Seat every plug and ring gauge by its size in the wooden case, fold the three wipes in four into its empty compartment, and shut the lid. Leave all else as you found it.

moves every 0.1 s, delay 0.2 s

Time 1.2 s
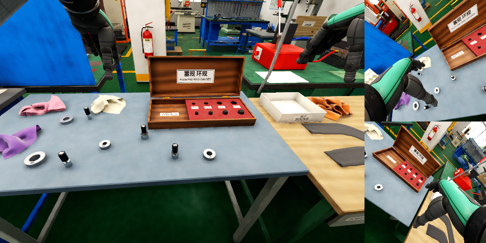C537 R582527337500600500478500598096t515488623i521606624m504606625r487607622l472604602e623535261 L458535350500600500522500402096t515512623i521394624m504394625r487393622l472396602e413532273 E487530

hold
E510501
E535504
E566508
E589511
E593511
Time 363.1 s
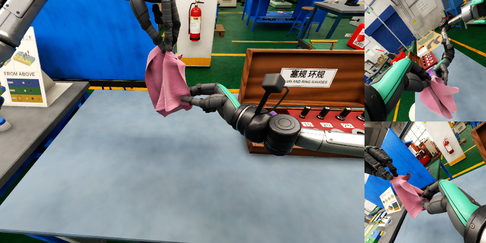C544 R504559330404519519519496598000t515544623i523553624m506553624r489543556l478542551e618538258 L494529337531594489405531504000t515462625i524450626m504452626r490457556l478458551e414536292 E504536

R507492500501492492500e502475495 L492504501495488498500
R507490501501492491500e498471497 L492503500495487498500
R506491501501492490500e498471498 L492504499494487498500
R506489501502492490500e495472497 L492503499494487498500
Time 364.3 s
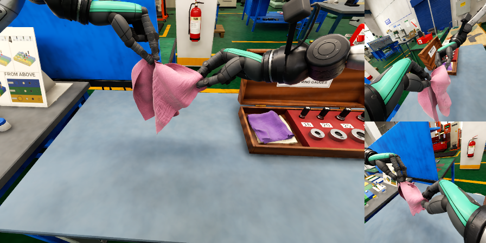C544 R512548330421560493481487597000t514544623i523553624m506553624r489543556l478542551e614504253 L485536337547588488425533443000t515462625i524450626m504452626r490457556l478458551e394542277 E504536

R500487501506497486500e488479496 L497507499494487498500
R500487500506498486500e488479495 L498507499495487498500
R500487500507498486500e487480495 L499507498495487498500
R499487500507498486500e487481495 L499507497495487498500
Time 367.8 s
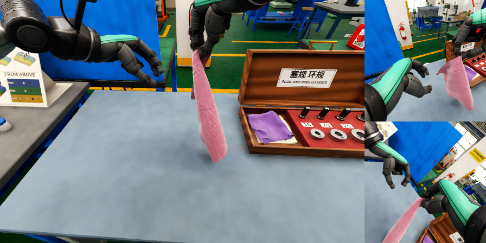C544 R512531333489597523458474587000t515544623i523553624m506553624r489543556l478542551e593477247 L485546335560580500483513402029t515475625i524432625m506431625r490460566l479461558e384540265 E504536

hold
hold
Re502503502 L498499500500499499500
R500499500 L496499500500499498500
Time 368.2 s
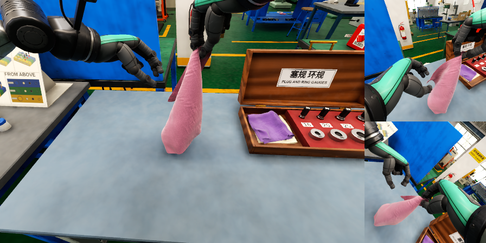C544 R512531333489597523458474587000t515544623i523553624m506553624r489543556l478542551e593477247 L485546335560580500483513402029t515475625i524432625m506431625r490460566l479461560e384540265 E504536

R500497500e504505504 L491499500499500496500
R499495499e505506505 L485498500497500493500
R499495500e505506504 L481497501496499491500
R499494500e504505504 L480497501496498491500
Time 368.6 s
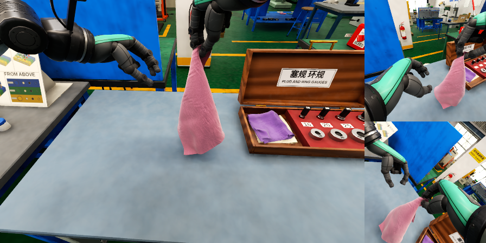C544 R511530333489597523458474587000t515544623i523553624m506553624r489543556l478542551e594478248 L482546335564577500484513402029t515475625i524432625m506431625r490460566l479461560e383539262 E504536

R499493500e504505504 L481501501497498491500
R499493500e503504503 L483505501497499490500
R499493499e503504503 L486512501496499490500
R499492500e503504503 L489519501496499490500
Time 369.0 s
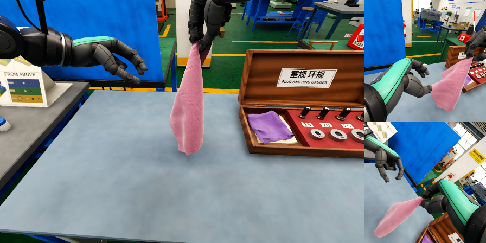C544 R511528333489597523458474587000t515544623i523553624m506553624r489543556l478542551e596480250 L474545335574567498488510401029t515475625i524432625m506431625r490460566l479461560e378538254 E504536

R499492500e503504504 L492524500497499491500
R499493500e503505504 L493526500497499491500
R499493500e502504503 L493526500497500491500
R499494500e502504503 L493526500497500491500
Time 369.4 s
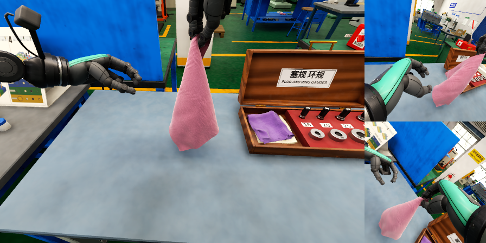C544 R511525333489597523458474587000t515544623i523553624m506553624r489543556l478542551e597482252 L470554336583556496491506401029t515475625i524432625m506431625r490460566l479461560e376538247 E504536

R499493500e502504503 L494525501497499491500
R500494500e502505504 L494524501497499492500
R500496500 L495520500497499493500
R500497500 L496513500498499495500
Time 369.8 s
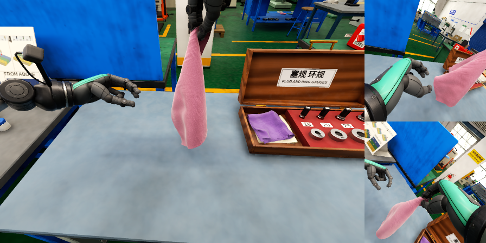C544 R510522333489597523458474587000t515544623i523553624m506553624r489543556l478542551e597484253 L467564336590544494492502400029t515475625i524432625m506431625r490460566l479461560e375539244 E504536

L498506499
hold
L500500500
hold
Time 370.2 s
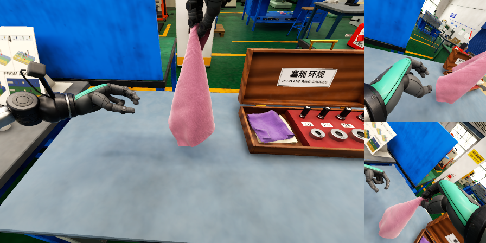C544 R510521333489597523458474587000t515544623i523553624m506553624r489543556l478542551e598484254 L466569336592538494493500400029t515475625i524432625m506431625r490460566l479461560e375540243 E504536

hold
hold
hold
hold
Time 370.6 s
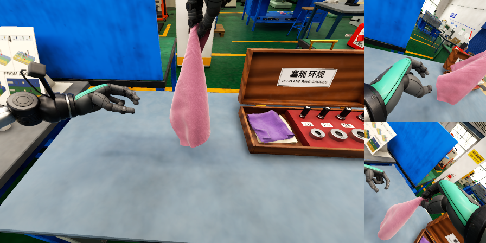C544 R510521333489597523458474587000t515544623i523553624m506553624r489543556l478542551e598484254 L466569336592538494493500400029t515475625i524432625m506431625r490460566l479461560e375540243 E504536

hold
hold
hold
hold
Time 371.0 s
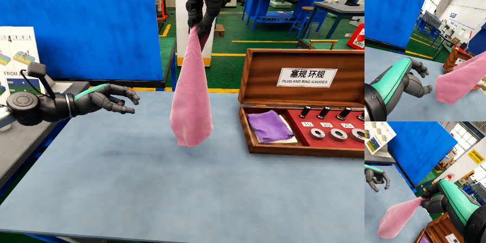C544 R510521333489597523458474587000t515544623i523553624m506553624r489543556l478542551e598484254 L466569336592538494493500400029t515475625i524432625m506431625r490460566l479461560e375540243 E504536

hold
hold
hold
hold
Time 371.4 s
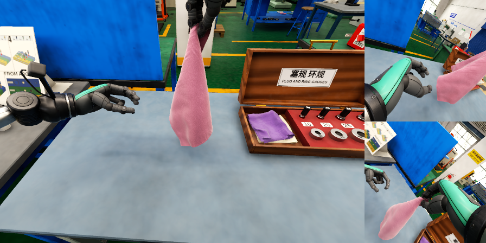C544 R510521333489597523458474587000t515544623i523553624m506553624r489543556l478542551e598484254 L466569336592538494493500400029t515475625i524432625m506431625r490460566l479461560e375540243 E504536

hold
hold
hold
hold
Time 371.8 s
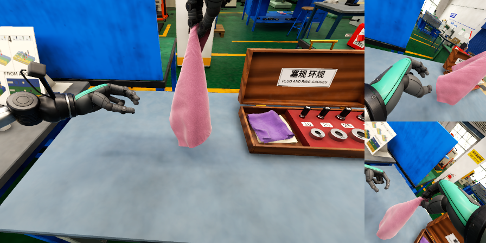C544 R510521333489597523458474587000t515544623i523553624m506553624r489543556l478542551e598484254 L466569336592538494493500400029t515475625i524432625m506431625r490460566l479461560e375540243 E504536

hold
hold
hold
hold
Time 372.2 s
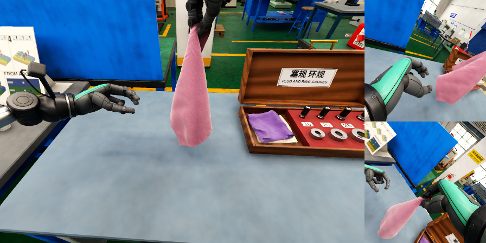C544 R510521333489597523458474587000t515544623i523553624m506553624r489543556l478542551e598484254 L466569336592538494493500400029t515475625i524432625m506431625r490460566l479461560e375540243 E504536

hold
hold
hold
hold
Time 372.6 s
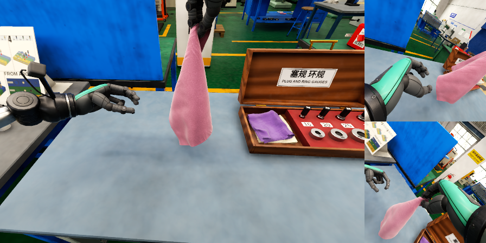C544 R510521333489597523458474587000t515544623i523553624m506553624r489543556l478542551e598484254 L466569336592538494493500400029t515475625i524432625m506431625r490460566l479461560e375540243 E504536

hold
hold
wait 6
R500499499500498500500
R501499499500495500500
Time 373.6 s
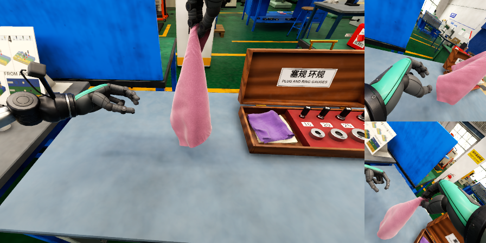C544 R510521333489597523458474587000t515544623i523553624m506553624r489543556l478542551e598484254 L466569336592538494493500400029t515475625i524432625m506431625r490460566l479461560e375540243 E504536

R501500499500493500500
R501500500500492500500
R501500499500491501500
R501500499500490500500
